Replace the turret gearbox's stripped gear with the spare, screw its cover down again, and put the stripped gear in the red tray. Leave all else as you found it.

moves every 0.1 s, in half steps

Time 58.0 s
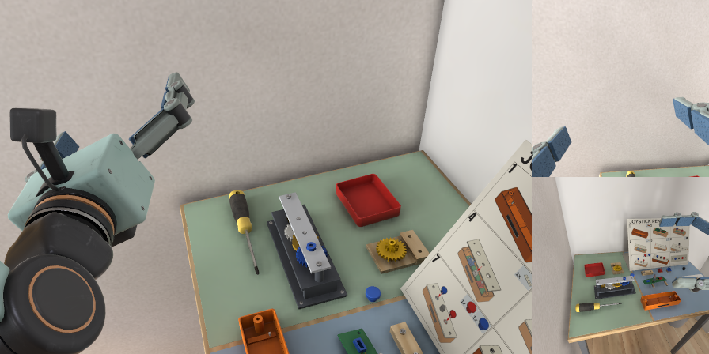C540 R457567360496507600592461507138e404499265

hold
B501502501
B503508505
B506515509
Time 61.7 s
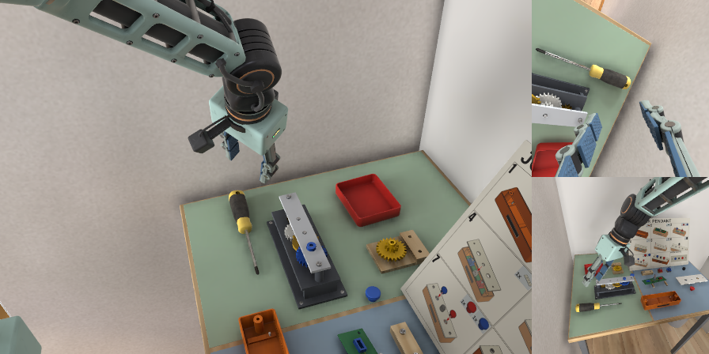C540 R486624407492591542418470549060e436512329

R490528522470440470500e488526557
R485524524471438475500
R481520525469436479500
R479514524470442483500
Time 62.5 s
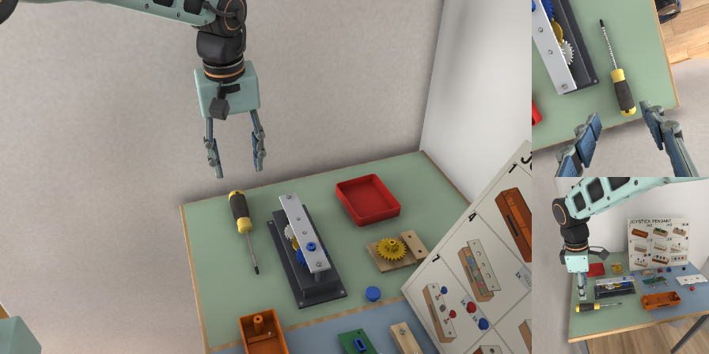C540 R479630416500600500402500479060e433524350

hold
R500500500500500500500
hold
hold
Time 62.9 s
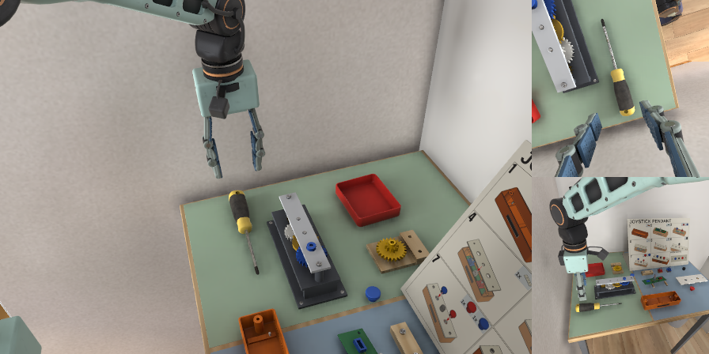C540 R479630416500600500402500478060e433524350

R500512500
R499526497
R497548497
R495564496
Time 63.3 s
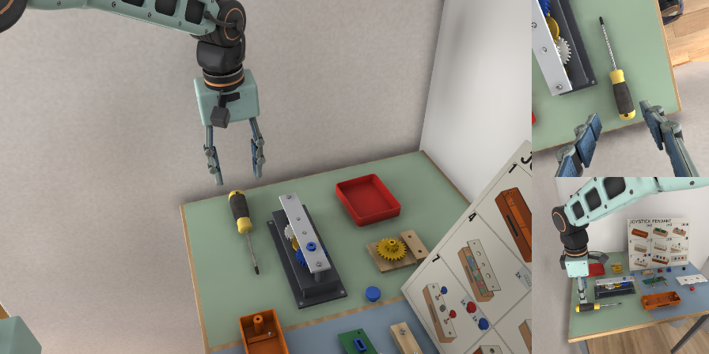C540 R479636416500600500402500478060e433526351

R494572498500498500500
R494566498
R497554497e502520518
R498540499e499514515
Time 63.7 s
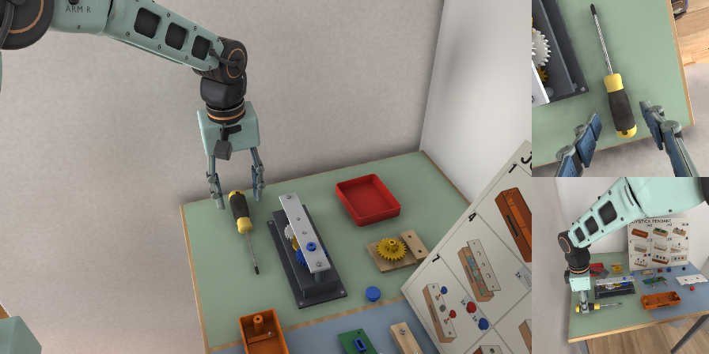C540 R478650415500600500403500477060e435531356

R498526499
R500516500
hold
hold
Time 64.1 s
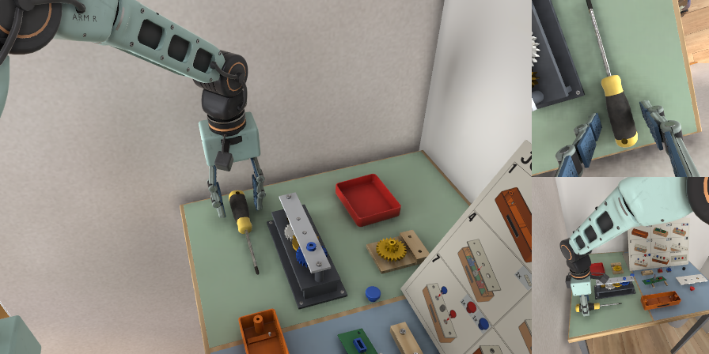C540 R477655415500600500403500477060e436533357

R500498500500500500460
R501500498500500500460
R500500500500500500460
R500500500500500500460
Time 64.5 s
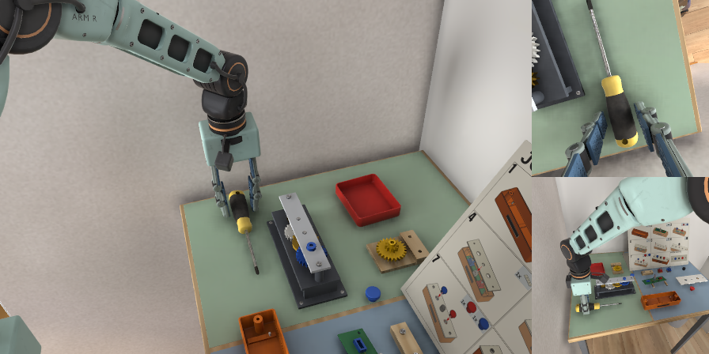C540 R478654415500600500403500477037e436533357

R500500500500500500462
hold
hold
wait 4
R501500498
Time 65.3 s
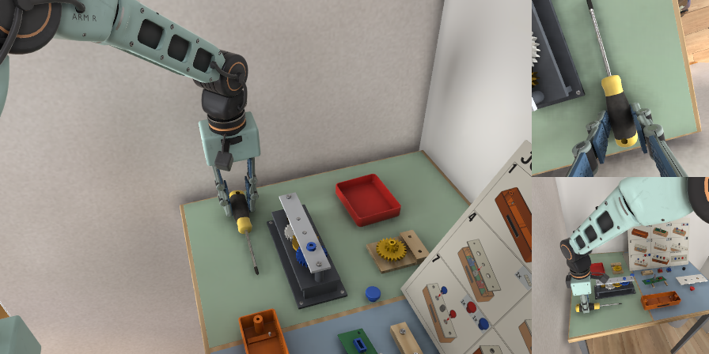C540 R477654415500600500403500478032e436533357

hold
hold
hold
R500492500
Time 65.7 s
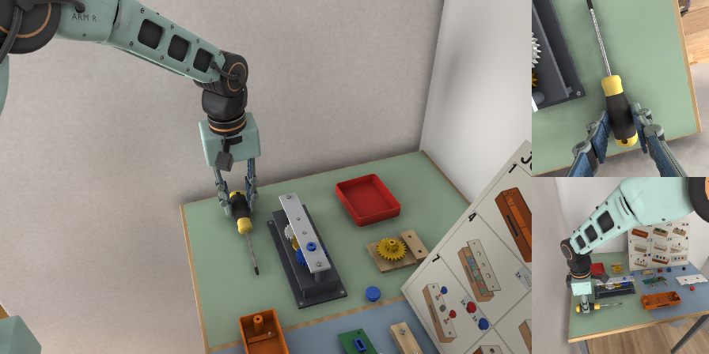C540 R478654415500600500403500477032e436532357

R500478500
R501460496504498501500
R503444492509498505500
R505430480516494514500
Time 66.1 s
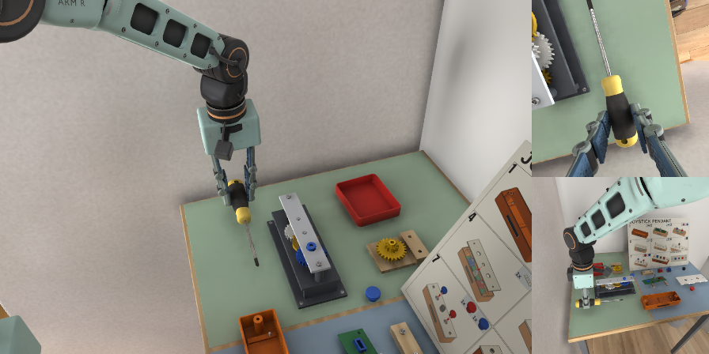C540 R478645413498600505403499476032e436528352

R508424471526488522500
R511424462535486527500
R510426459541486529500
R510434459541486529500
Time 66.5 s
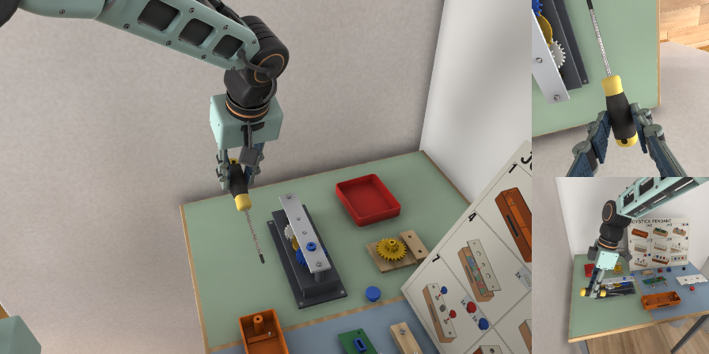C540 R480629405478593530407489465032e444517332

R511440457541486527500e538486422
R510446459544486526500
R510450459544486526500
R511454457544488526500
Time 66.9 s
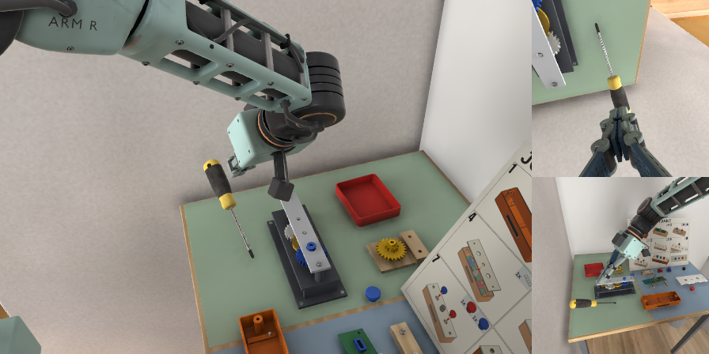C540 R482617396458573554413486452000e452515316

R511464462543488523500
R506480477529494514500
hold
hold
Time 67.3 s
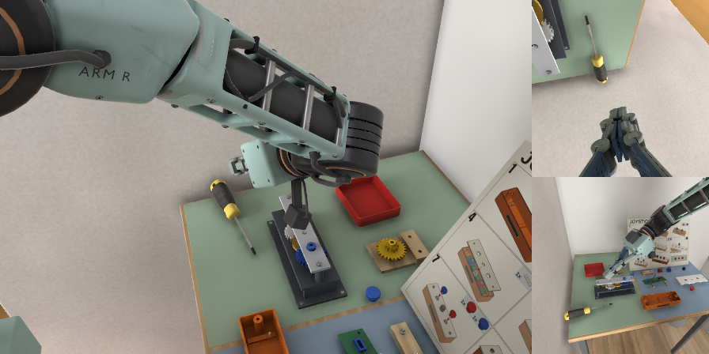C540 R483613392451559564416488447000e459518308

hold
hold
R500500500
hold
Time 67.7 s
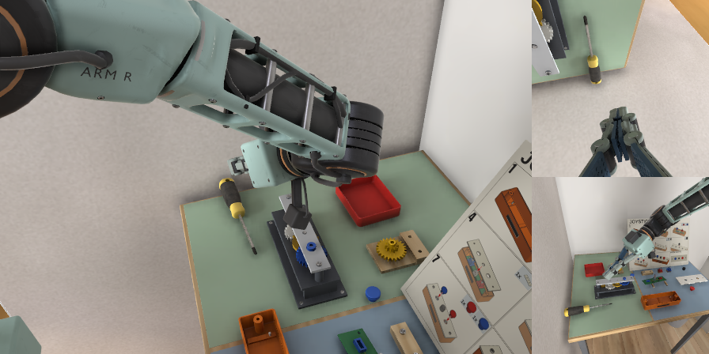C540 R483613392451559564416488447000e459518309

hold
hold
hold
R497506509495502496540
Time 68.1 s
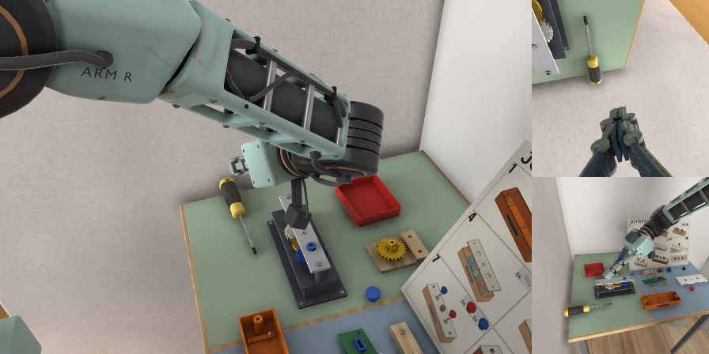C540 R483614392451559564416488447000e459518309

R493512521488502492540
R487522538477504486540
R485530550469508481540
R478536562462510476539
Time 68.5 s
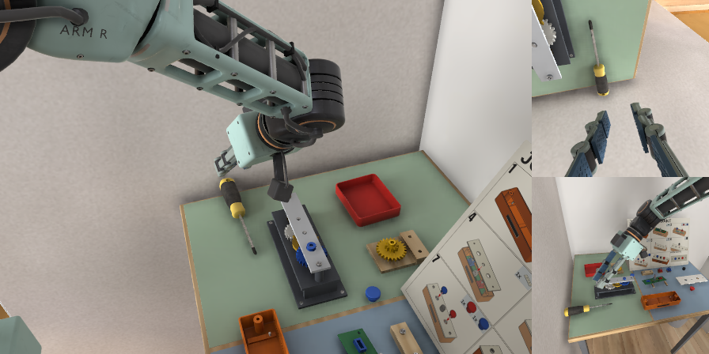C540 R480619401461576552413488453042e453516315

R476540568459512473500
R478542571459514471500
R478540571460514469500
R479536565463512472500
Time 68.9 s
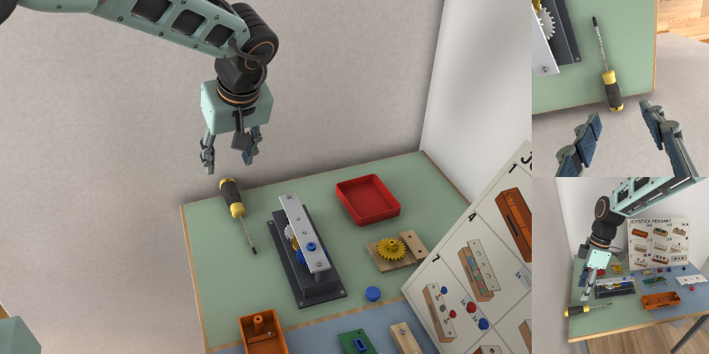C540 R475628416482594528407493464059e443517333

R481532559467512474500
R487524542478508479500
R491514525488506487500
R499508508494504494500
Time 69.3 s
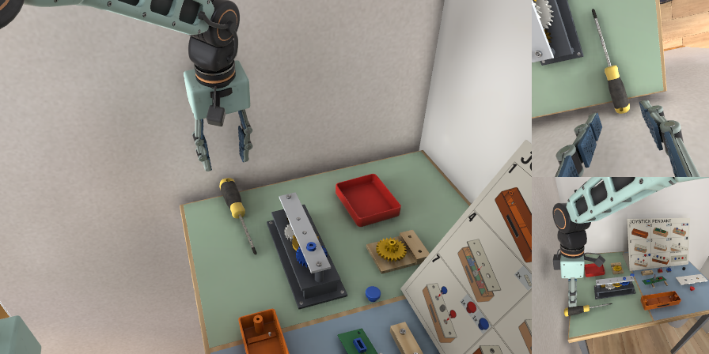C540 R473632424495599514405500470060e435523347

R499504504
hold
hold
R500510500
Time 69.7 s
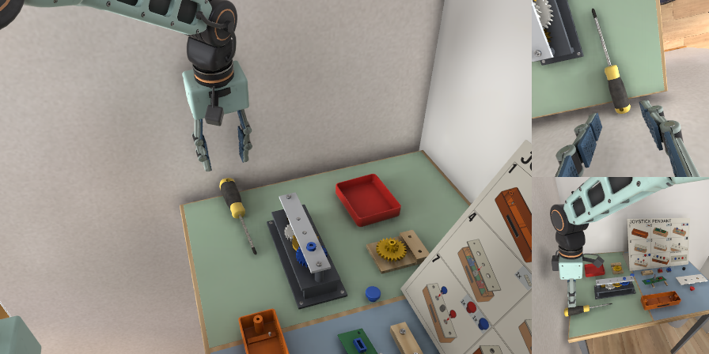C540 R473632425496599513405500470060e435523348

R500526500
R502548501500498500500
R502564501
R500570500500498500500e509528524
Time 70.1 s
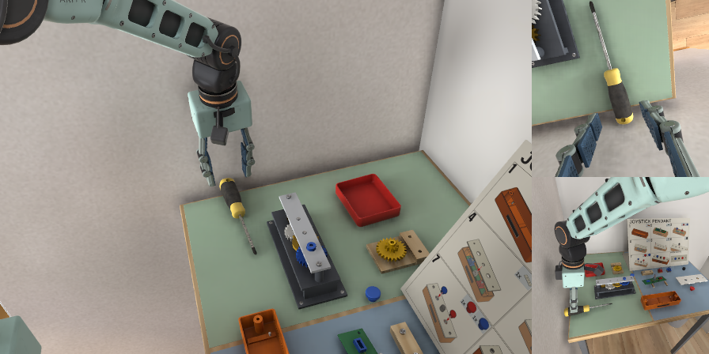C540 R473644425496599513405500469060e437527351

R499564502
R499552502
R501538503
R499526502
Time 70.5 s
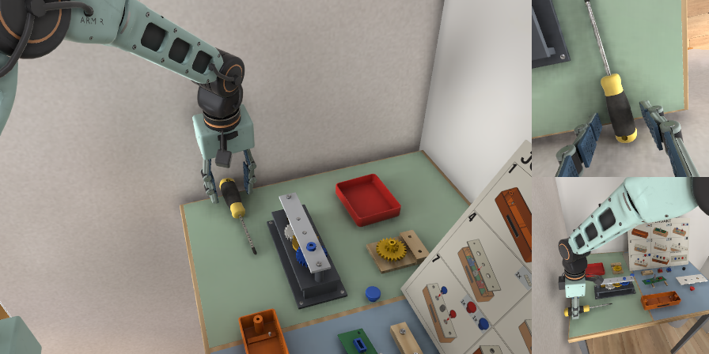C540 R473654425496599513405500468060e439532355

R499516502
hold
hold
R500498500500500500466
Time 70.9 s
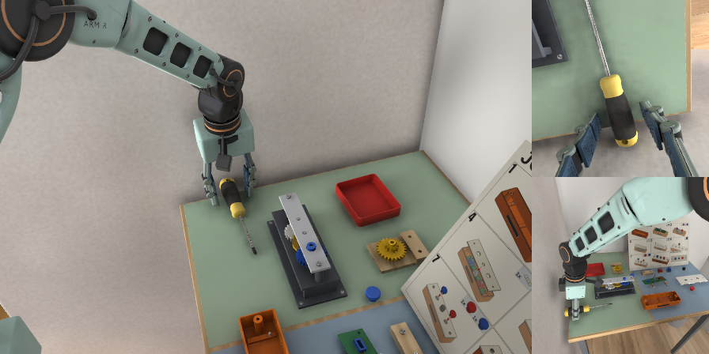C540 R473656425496599513405500468059e439533356

hold
hold
hold
hold
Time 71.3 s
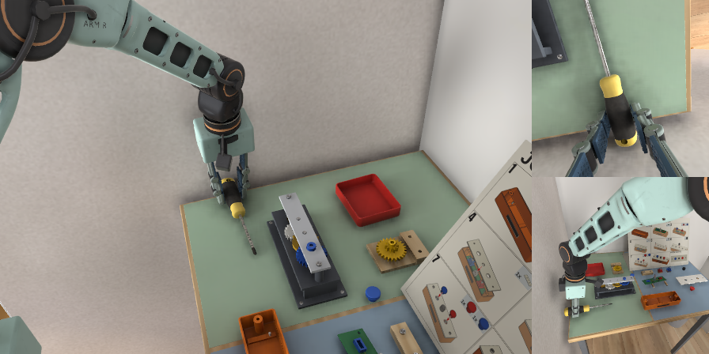C540 R473656425496599513405500468032e439533356

hold
hold
R500500500500500500492
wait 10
R499500502
hold
hold
hold
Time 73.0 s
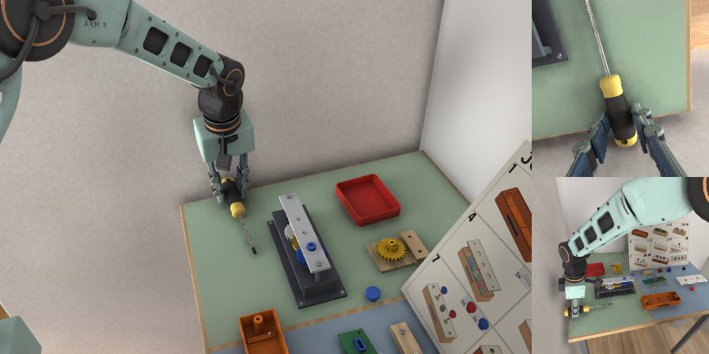C540 R473656425496599513405500468032e439533356

R501490498502500501500
R501478496506500502500
R505458485517500506500
R509442474528500510500
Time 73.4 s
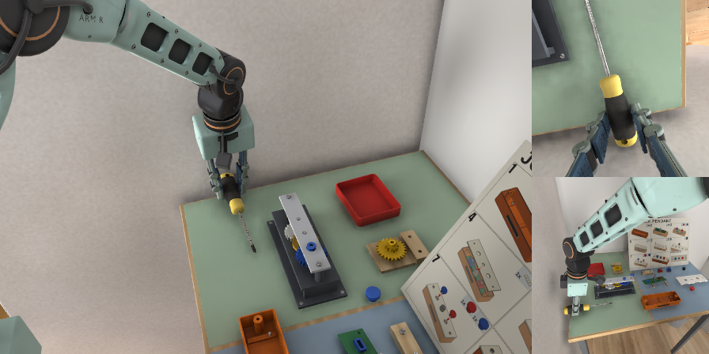C540 R473651424494598519405500469032e440529351

R513432464539500516500
R513432462545498518500
R516436459547498518500e553468385
R516440459547498518500e550482393
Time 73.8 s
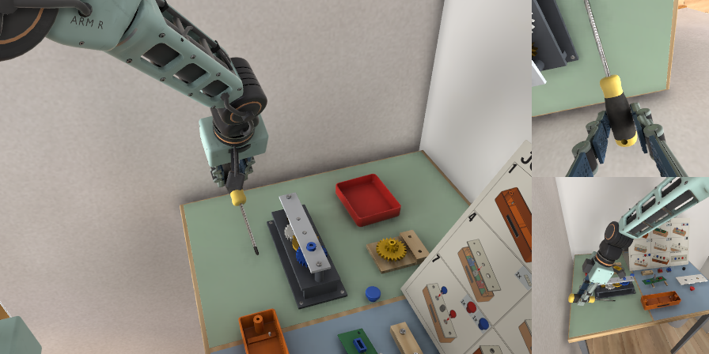C540 R476637416484586549405500468032e451519326

R516446461547500516500
R516450459547500516500
R514456458548498519500e572538383
R516460459548498519500e574554386
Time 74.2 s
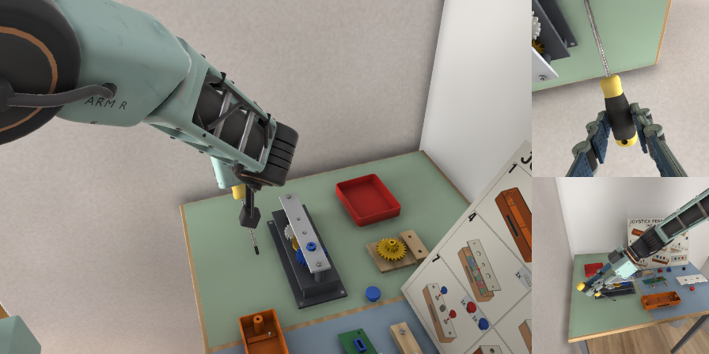C540 R479626407475561575405500468032e463521302

R518466460549500517500e568564397
R516472459549500517500
R515480457549498517500
R515488457547498516500
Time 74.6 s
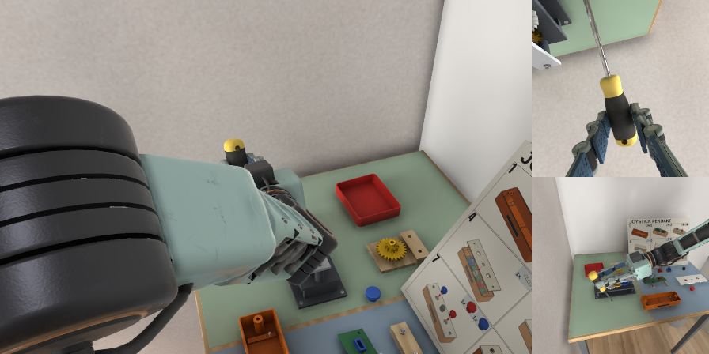C540 R482620398470527591405500468032e477536281

R513498464542500514500
R511508474530500512500
R505518485516500508500
R502522494508500503500
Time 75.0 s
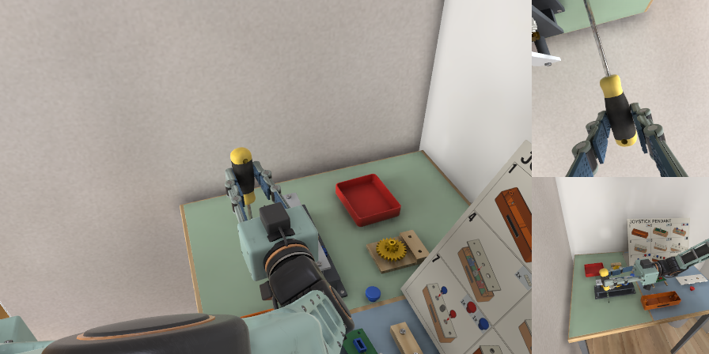C540 R484621392468502595405500468032e485554271

R498520499
R500516500
R500508500498500499500
hold
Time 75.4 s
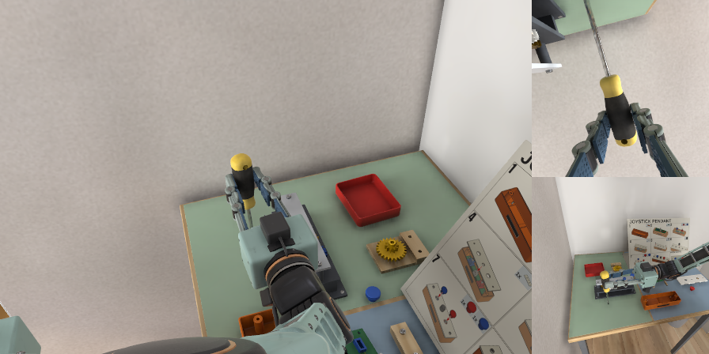C540 R484623392468500595405500468032e486557271

hold
R503512497
R506514489494500500500
R512514472488500498500
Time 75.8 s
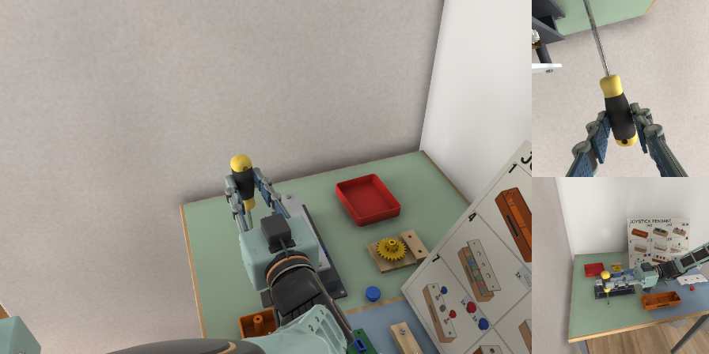C540 R484623391468500595405500468032e486558271

R517516457481502493500
R521518452470502489500
R518518460460502486500
R511516474455500484500
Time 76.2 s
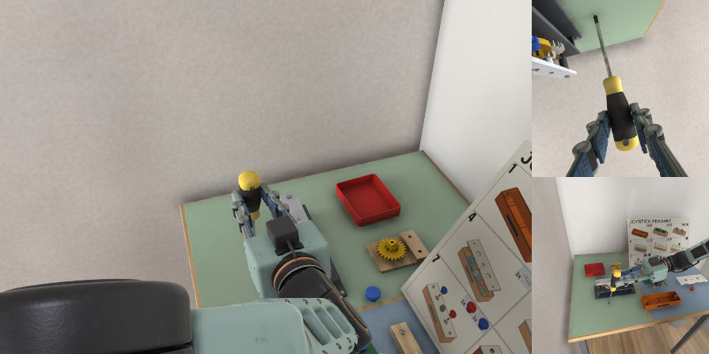C540 R487623381469520593405500468032e479544270

R507514487451500483504
R501514496449500482500
R499514502451502483500
R498514506451502483500
